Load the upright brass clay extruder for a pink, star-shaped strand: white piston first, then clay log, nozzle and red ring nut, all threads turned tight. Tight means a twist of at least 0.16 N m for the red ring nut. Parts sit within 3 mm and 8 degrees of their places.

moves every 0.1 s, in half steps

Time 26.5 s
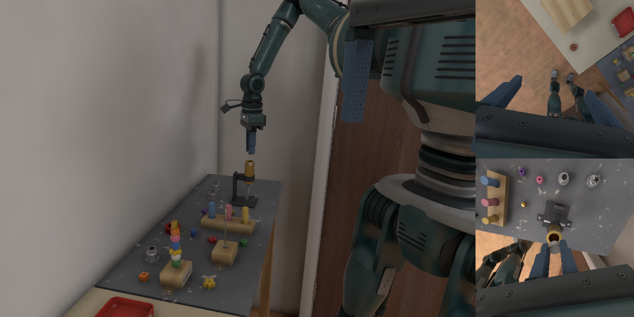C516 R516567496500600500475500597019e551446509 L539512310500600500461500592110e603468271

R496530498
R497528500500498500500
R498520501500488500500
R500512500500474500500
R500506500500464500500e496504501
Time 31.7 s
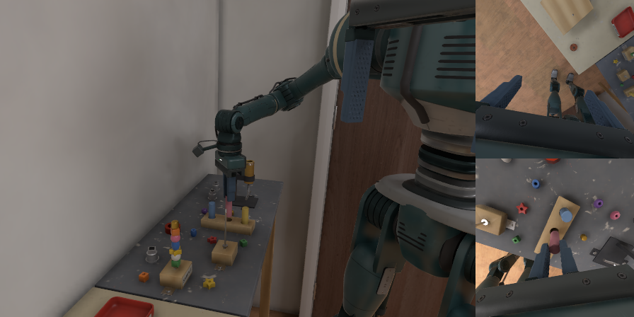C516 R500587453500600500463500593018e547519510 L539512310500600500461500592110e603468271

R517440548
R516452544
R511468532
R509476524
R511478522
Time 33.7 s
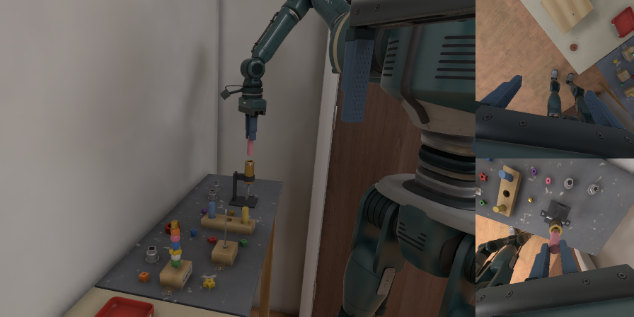C516 R515555495500600500462500592018e560441509 L539512310500600500461500592110e603468271

R500516503
R501532504
R501536504
R500534500
R500540500
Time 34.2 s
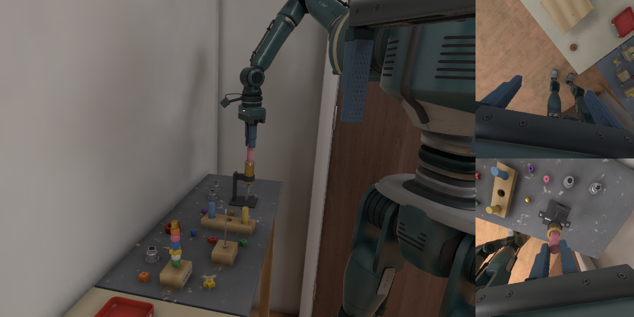C516 R516562496500600500462500593018e556445510 L539512310500600500461500592110e603468271

R500546500
R500544500
R500536500
R500520500
hold
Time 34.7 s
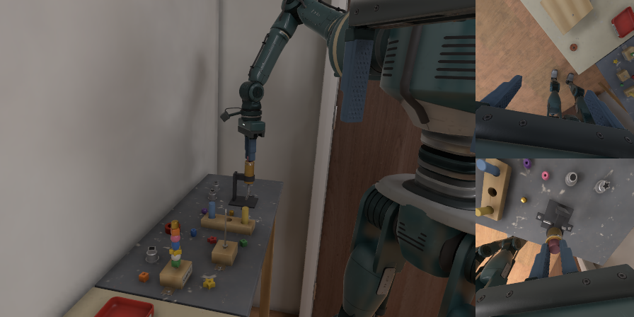C516 R516572496500600500462500592018e551453512 L539512310500600500461500592110e603468271

hold
R500500500500500500514
hold
hold
hold
hold
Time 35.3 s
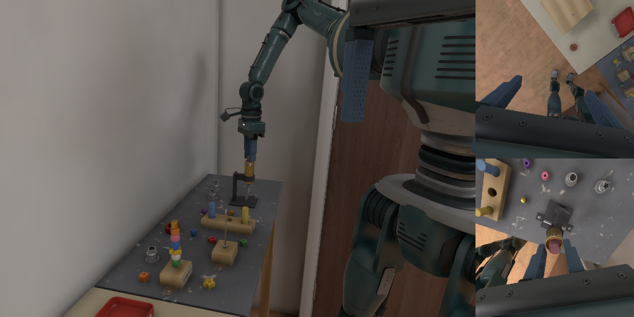C516 R515572496500600500462500593032e551453512 L539512310500600500461500592110e603468271

hold
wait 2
R483490499500500500512
R464484494
R437500490
R416524490
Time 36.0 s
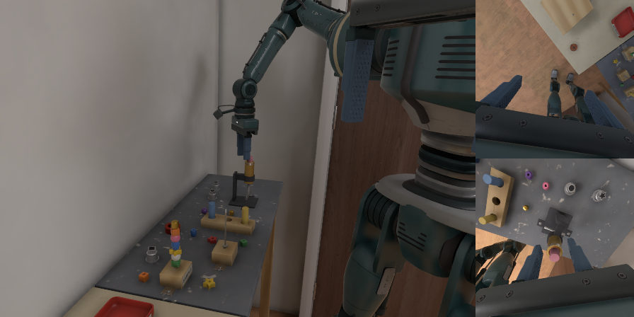C516 R508570495500600500462500593044e550456514 L539512310500600500461500592110e603468271

R405540493500498500500
R406546503
R424550530
R443552556
R469550578
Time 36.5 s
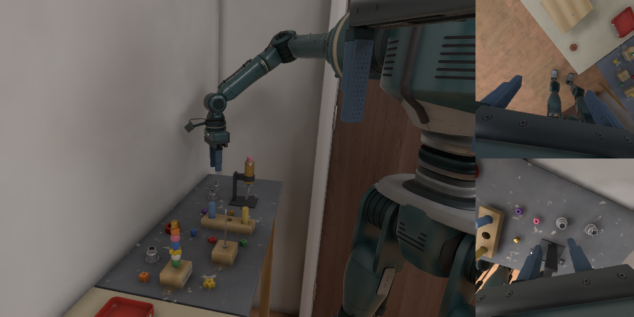C516 R486583500501600500462500593044e545484518 L539512310500600500461500592110e603468271

R490546590500498503500
R501544594
R505546587
R502546558
R502540530
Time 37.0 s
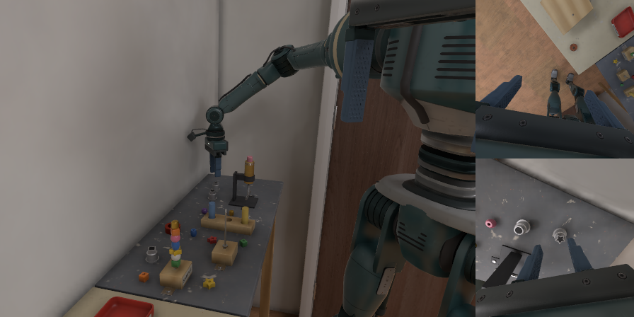C516 R486596522500600499462501592044e545494517 L539512310500600500461500592110e603468271

R501522510
hold
R500500500
hold
hold
hold
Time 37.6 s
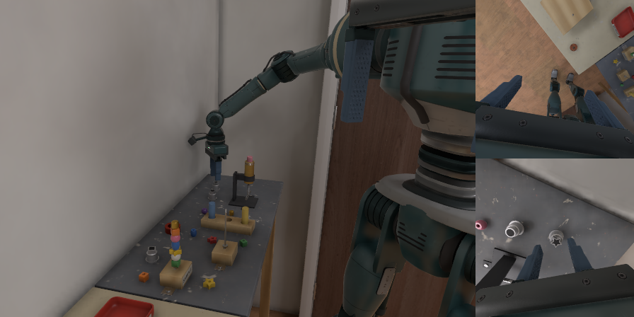C516 R486599523500600500462500592044e545497517 L539512310500600500461500592110e603468271

R500518503
R498538504
R500544503
R498536501500500500477
R498526501
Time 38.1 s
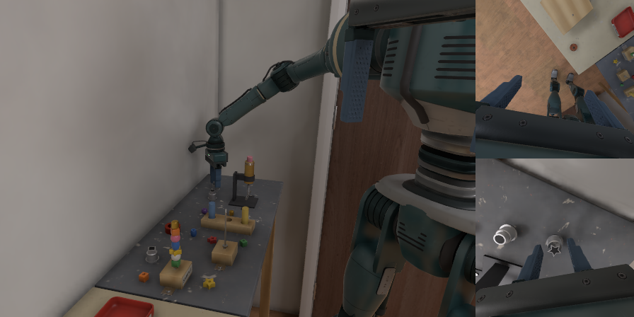C516 R486607524500600500462500592038e545506515 L539512310500600500461500592110e603468271

R500516500
hold
hold
R502478499
R505448496
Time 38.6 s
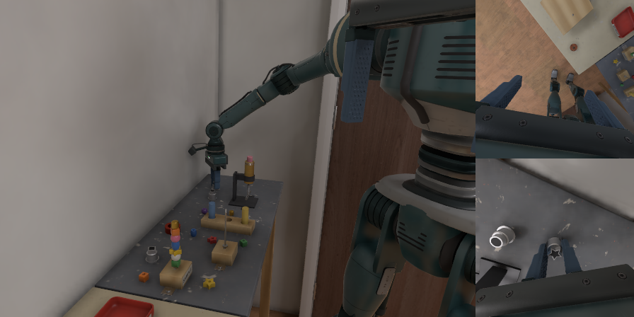C516 R486607524501600500462500592025e545506515 L539512310500600500461500592110e603468271

R511416491
R520402480
R531402471
R540408461
R549414453499502498500
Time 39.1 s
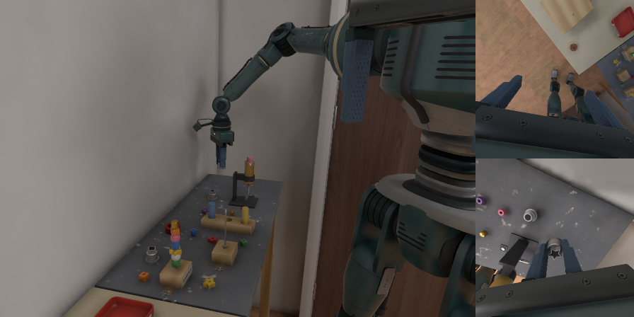C516 R491585519499600500461499592025e544473516 L539512310500600500461500592110e603468271

R555420448
R560426444
R563432441
R565440437499502498500
R562452437
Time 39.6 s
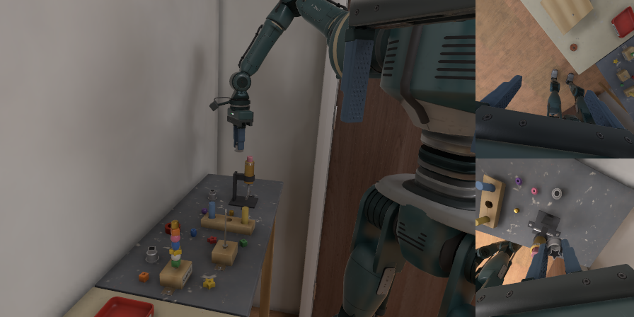C516 R508563502500600500462500592025e549445507 L539512310500600500461500592110e603468271

R547482453e499456467
R528510474e480486480
R511516488500500500500e485502494
Re497504500
hold
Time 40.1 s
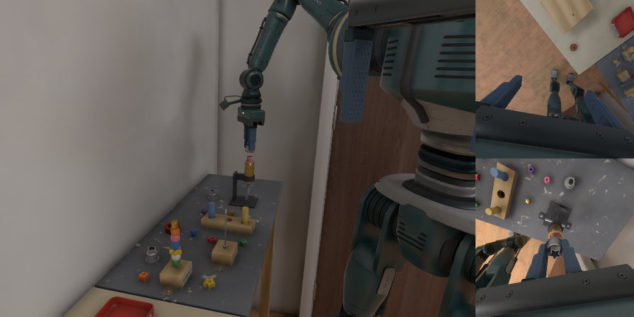C516 R515563495500600500462500592025e547440502 L539512310500600500461500592110e603468271

hold
R501512502
R501526504
R500528503
R500524500
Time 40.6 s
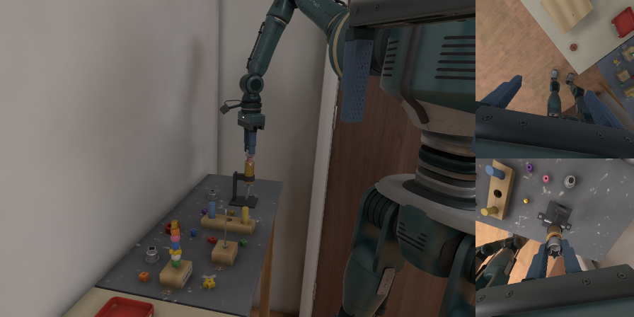C516 R515566495500600500462500592025e545443503 L539512310500600500461500592110e603468271

R500522500
R500518500
R500512500
hold
hold
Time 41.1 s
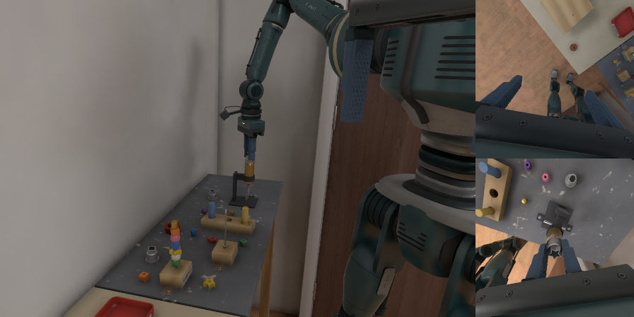C516 R515571495500600500462500592025e542446503 L539512310500600500461500592110e603468271

hold
R498500501500500500514
hold
R500500500
hold
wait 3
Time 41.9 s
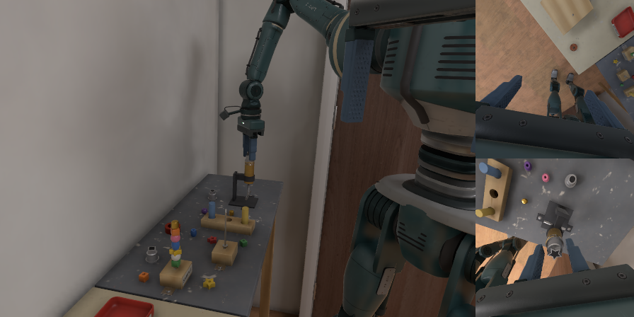C516 R515571495500600500462500592039e542446504 L539512310500600500461500592110e603468271

Re512506514
Re523512525
Re529518528
R502500499e528522526
Re526522525
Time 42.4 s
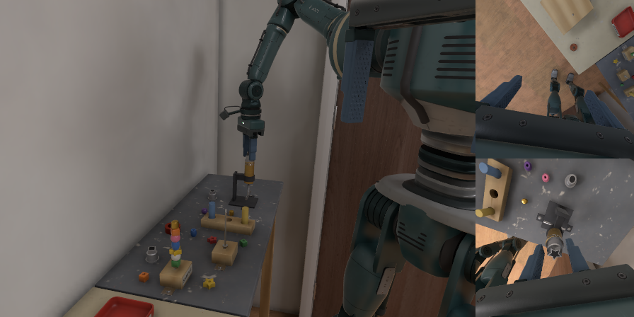C516 R515571495500600500462500593039e548449509 L539512310500600500461500592110e603468271

Re529520525
R495502494500500500523e521522522
R483502483500502500500
R464508467502506499500
R445522447502510499500
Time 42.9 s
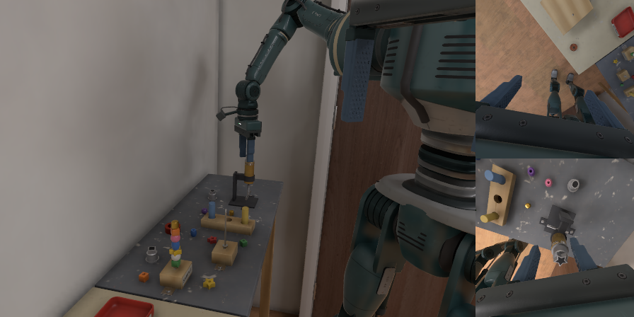C516 R511571492500600500464500593057e550456514 L539512310500600500461500592110e603468271

R432534435500512500500
R427538429500512500500
R425536427500512500500
R424536428500514500500
R425538430498514501500e480672464
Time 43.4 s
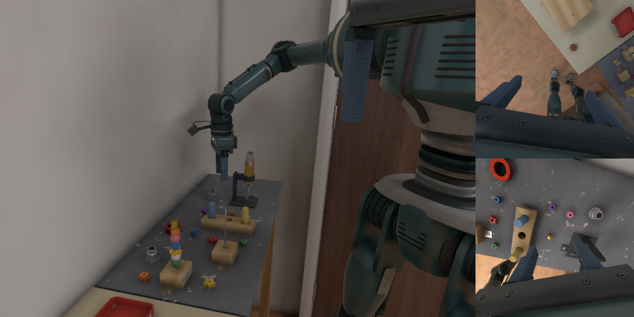C516 R491581473500600500477500597062e544495517 L539512310500600500461500592110e603468271

R425538427500512503500e467644439
R424538425501512502500e457614424
R425538427501514502500
R427540429501514502500
R428542430501512502500
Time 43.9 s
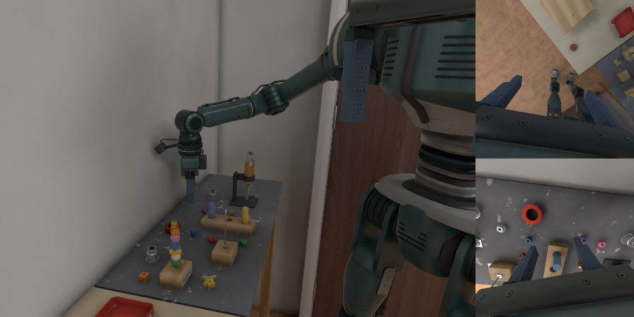C516 R471591454501600500491500600062e533525496 L539512310500600500461500592110e603468271

R438542439500510503500
R459542461500506503500
R479536481500504503500
R492518494
R497504500500500500500
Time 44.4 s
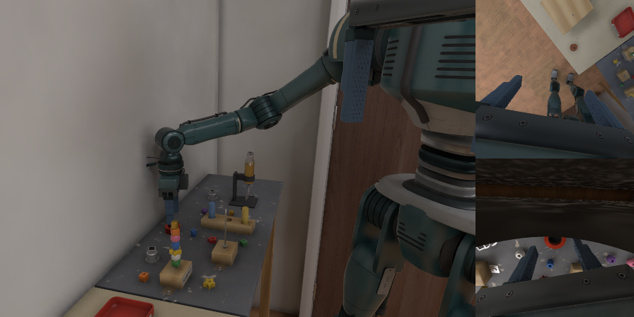C516 R462600444500600500497500600062e526531481 L539512310500600500461500592110e603468271

hold
hold
R501518502
R500534503
R498538501
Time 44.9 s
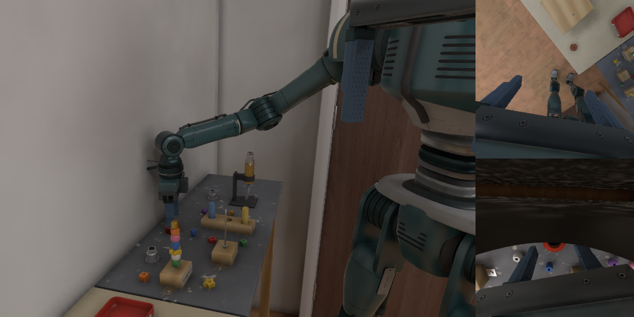C516 R462604445500600500496500600062e526532480 L539512310500600500461500592110e603468271

R497532500498500501475
R500524500
R502516499
R500506500
hold
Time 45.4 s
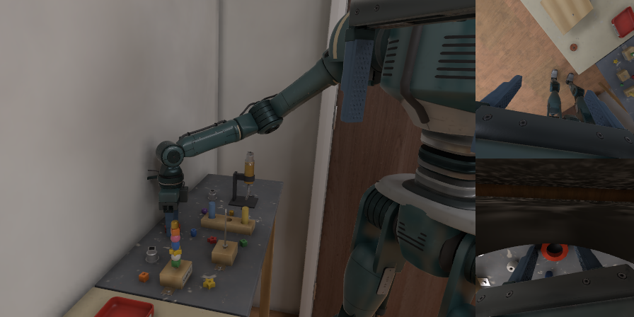C516 R462610445500600499496501600062e526534477 L539512310500600500461500592110e603468271

hold
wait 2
R500500500
hold
hold
R507474505500488500500
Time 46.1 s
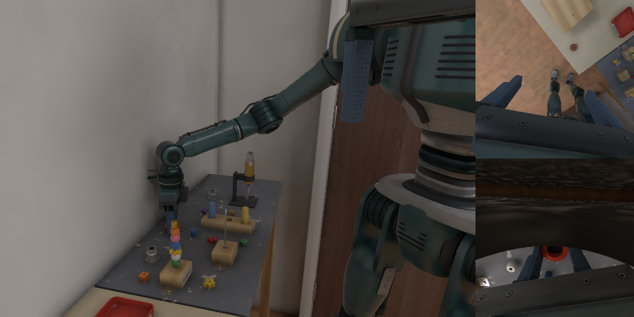C516 R462609445500600500495500600042e526534477 L539512310500600500461500592110e603468271

R517446514500472500500
R534428531500456500500
R550424544500446497500
R559424555500440497500
R563428559499438498500
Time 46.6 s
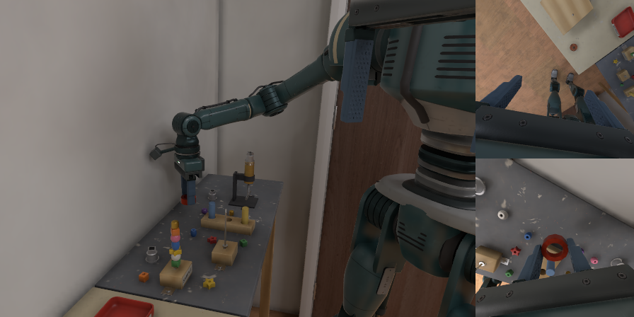C516 R473590456499600500451499587042e532524496 L539512310500600500461500592110e603468271

R567432561499440498500e538408588
R569434563499440498500
R570436564499440498500
R567434564499440498500
R567434564499440498500
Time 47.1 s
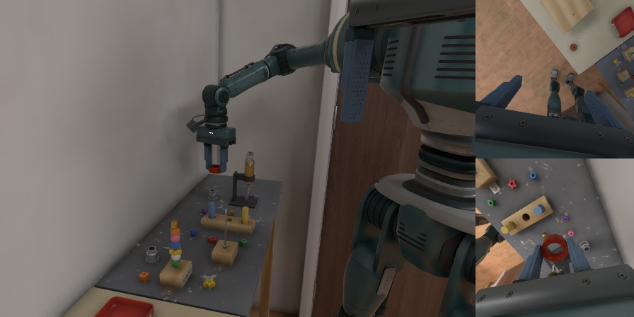C516 R491572472499600500412499547042e543492516 L539512310500600500461500592110e603468271

R570436564499440498500
R571440566499440498500
R570442567499440498500
R569454570497440500500
R568472565497444500500
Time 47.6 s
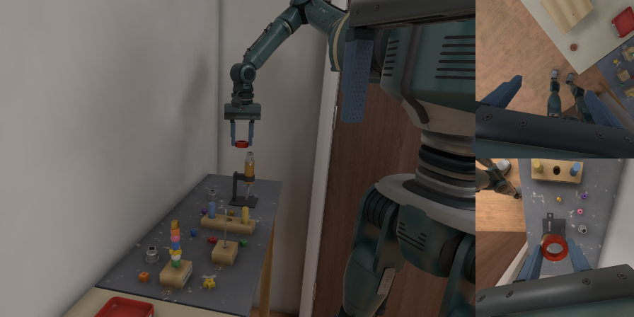C516 R510557490500600500400500492042e557452515 L539512310500600500461500592110e603468271

R549504545500456500500
R525530523500470500500
R508526509
R501510504
hold
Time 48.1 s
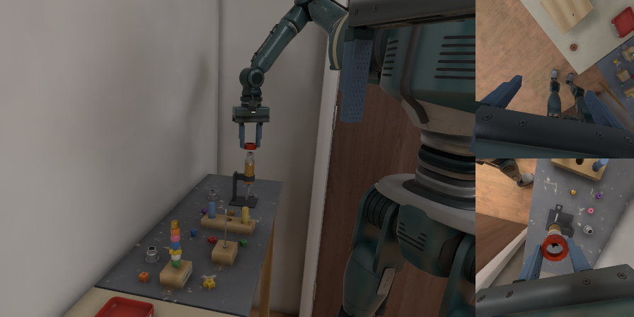C516 R515561495500600500403500474042e561449514 L539512310500600500461500592110e603468271

hold
R500512503
R500522506
R498524504
R498520501
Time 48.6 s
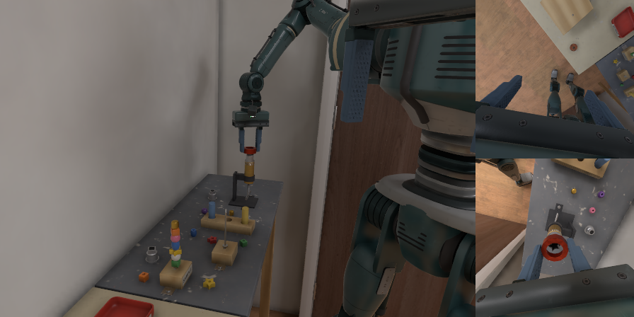C516 R515566496500600500403500474042e559452515 L539512310500600500461500592110e603468271

R500512500
R500504500500498500500
hold
hold
R502504499
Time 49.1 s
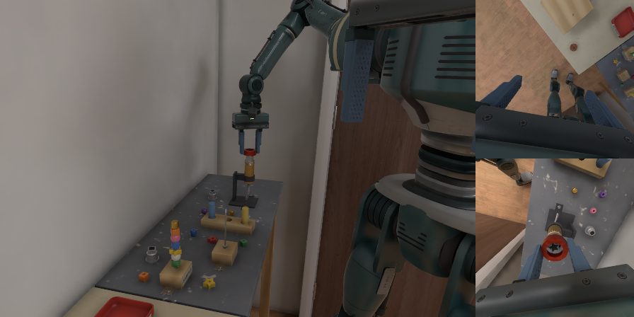C516 R515567496500600500404500473042e558453516 L539512310500600500461500592110e603468271

R502508499
R502514499
R500518500
R500520500
R500518500
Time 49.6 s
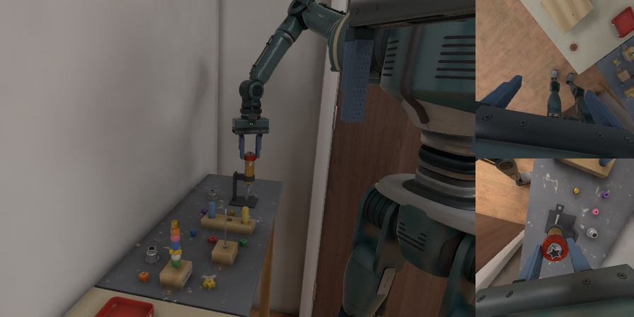C516 R515571496500600499404500473042e556456516 L539512310500600500461500592110e603468271

R500514500
R500512500
hold
hold
hold
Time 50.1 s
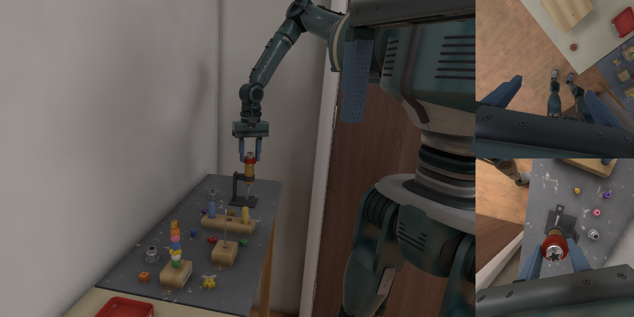C516 R515573496500600499404500473042e555458517 L539512310500600500461500592110e603468271

R500500500503546500500
R500500500504594499500
R500500500502610499500
R500500500502610499500
R500500500503612497500
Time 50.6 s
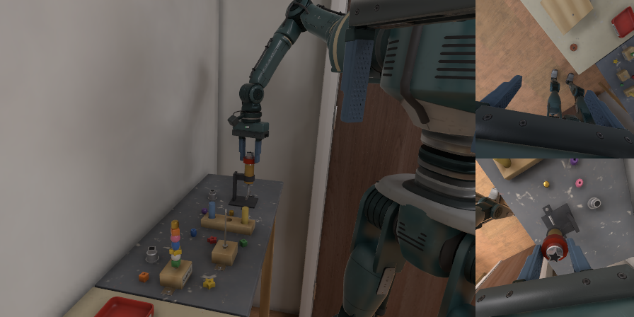C516 R515573496500600500411500546042e555457516 L539512310500600500461500592110e603468271

R500500500503612497500
R500500500502612499500
R500500500502612499500
R500500500502612499500
R500500500503610500500e501504502
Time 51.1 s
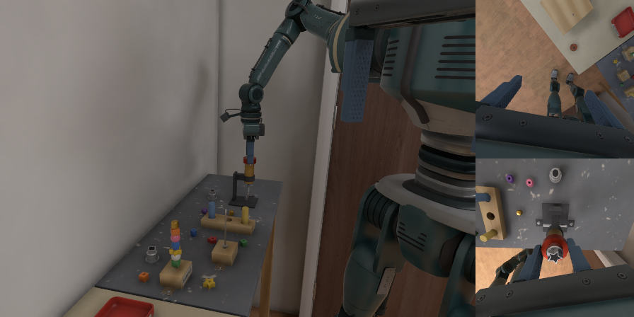C516 R515573496500600499506501600042e554457516 L539512310500600500461500592110e603468271

R500500500504610499500
R500500500503612497500
R500500500503612497500
R500500500504612499500
R500500500504612499500
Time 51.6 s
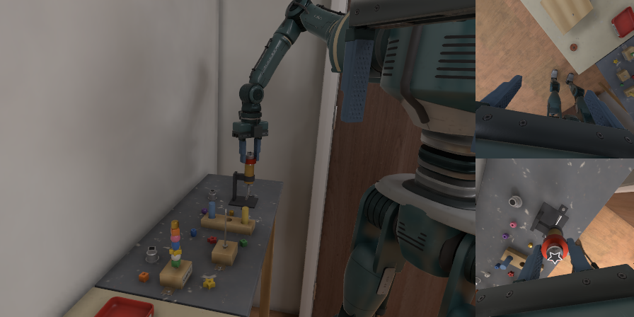C516 R515574496499600500589501545042e555457516 L539512310500600500461500592110e603468271

R502500499503612497500
R502500499503610497500
R502500499503610497500
R500500500502612499500
R500500500502598499511
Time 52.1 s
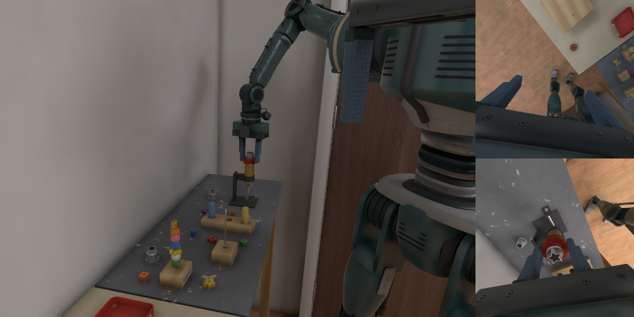C516 R515574496499600500585501447042e554457516 L539512310500600500461500592110e603468271

R500500500499516498500
R499500498499430498500
R500500500498388501500
R500500500498380501500
R500500500497380500500
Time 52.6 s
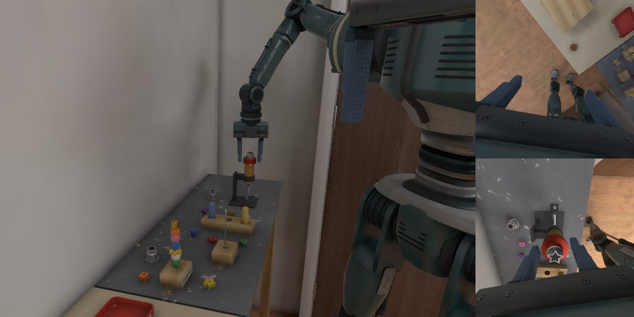C516 R515574495500600500599500516053e554457516 L539512310500600500461500592110e603468271

R502500499497380500500
R501500502498380501500
R500500500498380501500
R500500500497380500500
R500500500497380500500
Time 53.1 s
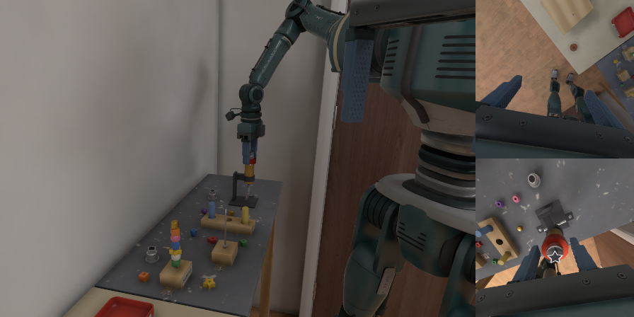C516 R515574495500600500529500596053e555458516 L539512310500600500461500592110e603468271

R500500500498380501500
R500500500498382501500
R500500500498382501500
R500500500498380501500
R500500500497380500500
